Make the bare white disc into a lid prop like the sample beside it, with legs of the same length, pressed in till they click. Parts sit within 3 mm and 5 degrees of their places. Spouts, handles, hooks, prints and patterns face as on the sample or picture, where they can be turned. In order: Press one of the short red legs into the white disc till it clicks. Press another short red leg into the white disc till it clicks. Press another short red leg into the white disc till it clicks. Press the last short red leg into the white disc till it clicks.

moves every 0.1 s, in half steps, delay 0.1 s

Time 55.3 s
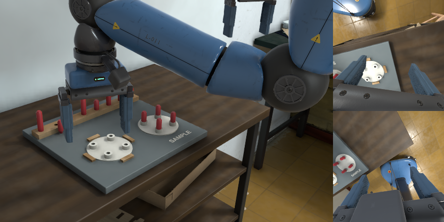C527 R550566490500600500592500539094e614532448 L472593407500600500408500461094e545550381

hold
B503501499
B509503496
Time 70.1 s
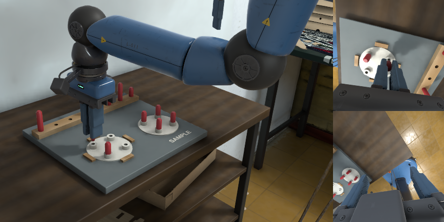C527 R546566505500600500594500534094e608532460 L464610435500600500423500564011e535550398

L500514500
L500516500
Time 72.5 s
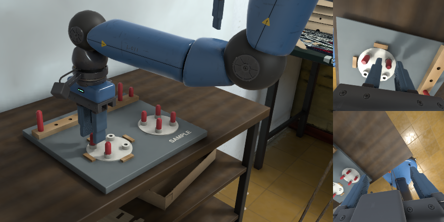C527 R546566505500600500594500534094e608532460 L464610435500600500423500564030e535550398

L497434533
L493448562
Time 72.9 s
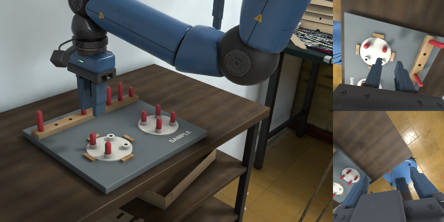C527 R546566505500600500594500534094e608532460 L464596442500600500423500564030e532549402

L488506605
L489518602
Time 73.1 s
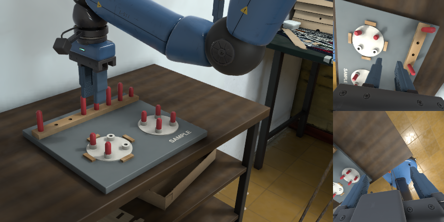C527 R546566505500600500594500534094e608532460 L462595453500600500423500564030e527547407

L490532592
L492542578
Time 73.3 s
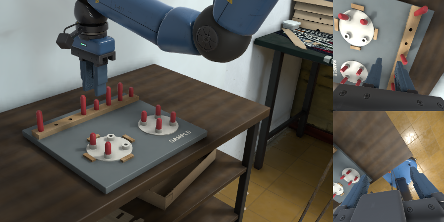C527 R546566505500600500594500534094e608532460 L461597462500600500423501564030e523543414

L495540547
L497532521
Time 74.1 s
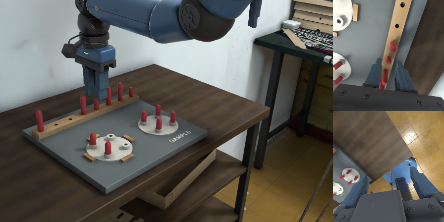C527 R546566505500600500594500534094e608532460 L460606476500600500423500564030e518539422

L500530500
L500528500
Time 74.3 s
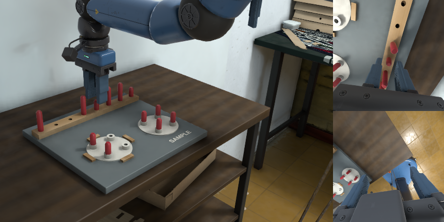C527 R546566505500600500594500534094e608532460 L460609476500600500423500564030e517538422

L499516498
hold
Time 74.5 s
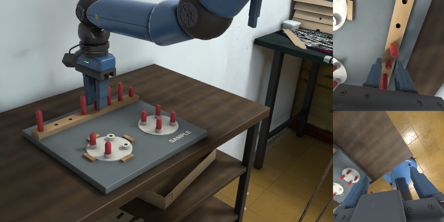C527 R546566505500600500594500534094e608532460 L460613476500600500423500564030e517538423

hold
L502500499500500500470
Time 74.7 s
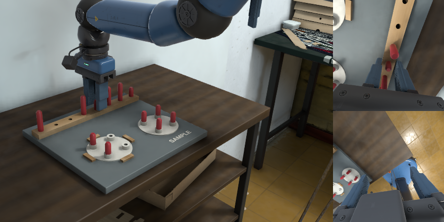C527 R546566505500600500594500534094e608532460 L460613476500600500423500564030e517538423

hold
hold
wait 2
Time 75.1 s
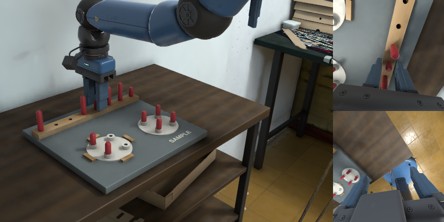C527 R546566505500600500594500534094e608532460 L460613476500600500423500564030e517538423

hold
hold
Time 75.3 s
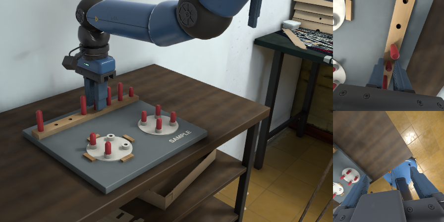C527 R546566505500600500594500534094e608532460 L460613476500600500423500564016e517538423

hold
L500498500
L500486500
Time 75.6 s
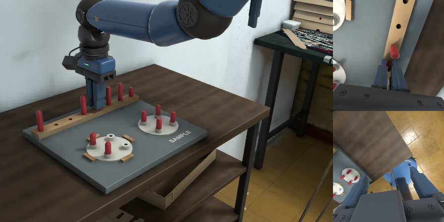C527 R546566505500600500594500534094e608532460 L460613476500600500423500564011e517538423

L502472499
L505454488
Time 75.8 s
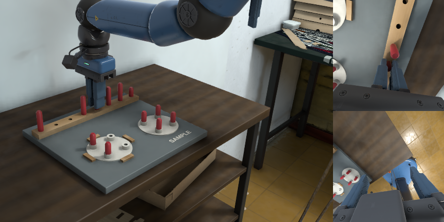C527 R546566505500600500594500534094e608532460 L460612476500600500423500564011e517538423

L510440475
L521450449
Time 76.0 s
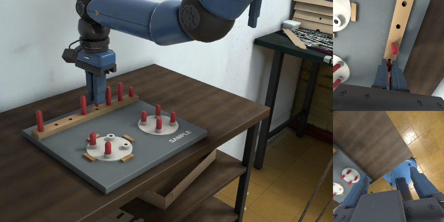C527 R546566505500600500594500534094e608532460 L460607475500600500423500564011e519539421

L532468426
L535490413
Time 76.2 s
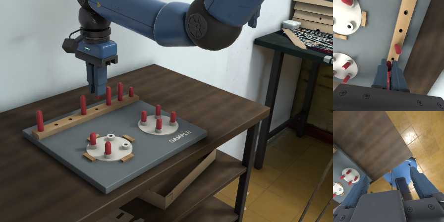C527 R546566505500600500594500534094e608532460 L462601470500600500423500564011e522542417

L535508410
L534522416
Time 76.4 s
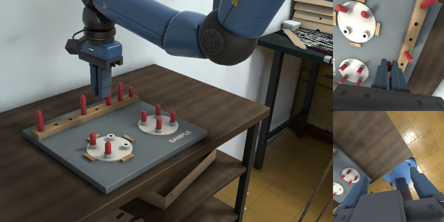C527 R546566505500600500594500534094e608532460 L466600461500600501423500564011e528546410

L528528427
L520528452
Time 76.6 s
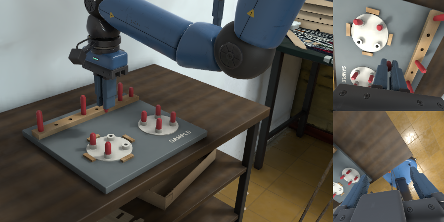C527 R546566505500600500594500534094e608532460 L470602451500600501423500564011e534549404

L512522474
L505512488
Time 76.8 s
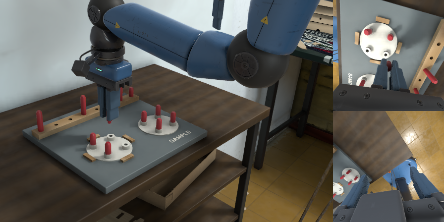C527 R546566505500600500594500534094e608532460 L472605446500600501423500564011e538550400

hold
hold
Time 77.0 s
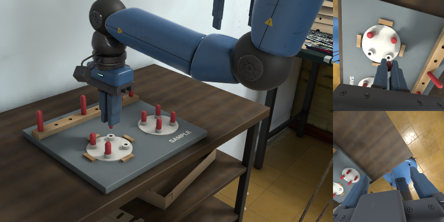C527 R546566505500600500594500534094e608532460 L473607444500600500423500564011e539551399

hold
L499508498
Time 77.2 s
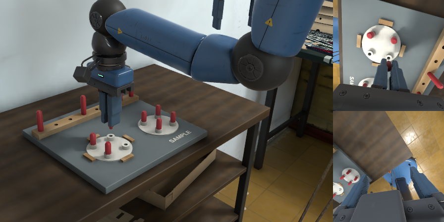C527 R546566505500600500594500534094e608532460 L473607444500600500423500564011e539551399

L499518498
L500518500
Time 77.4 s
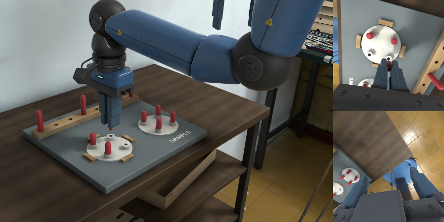C527 R546566505500600500594500534094e608532460 L473608444500600500423500564011e539551399

L500514500
L500514500
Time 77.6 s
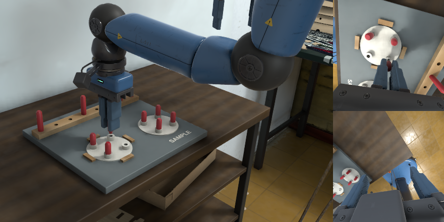C527 R546566505500600500594500534094e608532460 L473610444500600500423500564011e539551399

L500514500
L500516500
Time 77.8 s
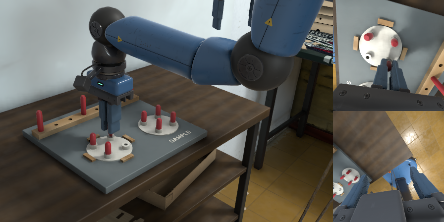C527 R546566505500600500594500534094e608532460 L473612444500600500423500564011e539551399

L502520499
L502522499
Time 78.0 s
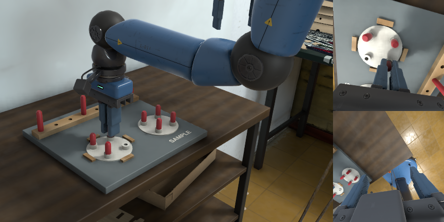C527 R546566505500600500594500534094e608532460 L473613444500600500423500564011e538551399

L502530499
L502534499
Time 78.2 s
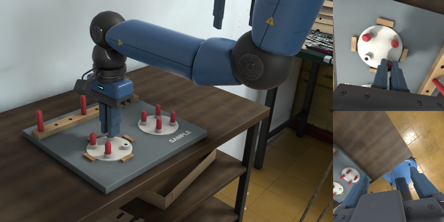C527 R547566505499600500594500534094e608531460 L473613444500600500423500564011e538550399

L502536499
L501528497
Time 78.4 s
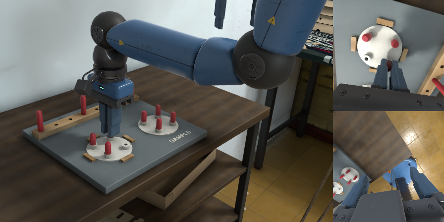C527 R547566505499600500594501534094e608531460 L473613444499600501423499564011e538550400

L501520497
L502512499
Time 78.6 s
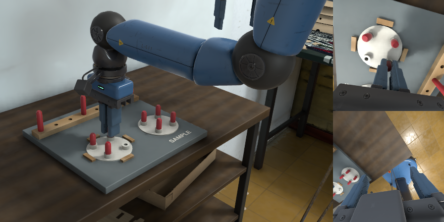C527 R547566505499600500594500534094e608532460 L472613444500600501423499564011e538550399

L502506499
L502504499
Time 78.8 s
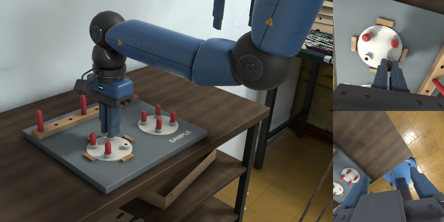C527 R546566505500600500594500534094e608532460 L472613444500600500423500564011e538551399

hold
hold
hold
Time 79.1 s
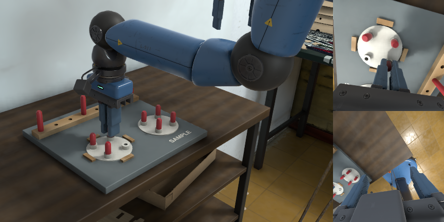C527 R546566505500600500594500534094e607532460 L472613444500600500423500564011e538551399

L502504499500500500519
hold
hold
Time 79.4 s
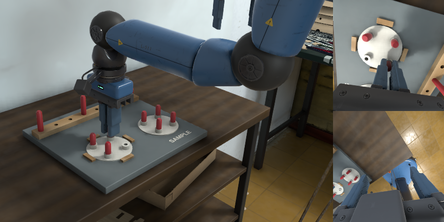C527 R546566505500600500594500534094e608532460 L472613444500600500423500564011e539551399

hold
hold
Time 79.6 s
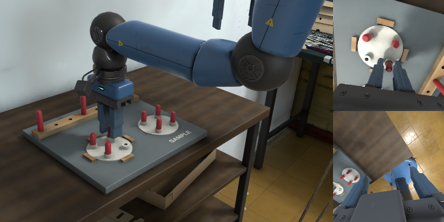C527 R546566505500600500594500534094e608532460 L473614444500600500423500564030e539551399

hold
L500496500
L500482500
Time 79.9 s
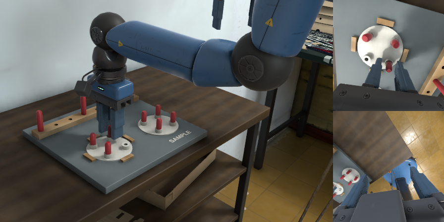C527 R546566505500600500594500534094e608532460 L473614444500600500423500564030e539551399

L500466500
L500448500
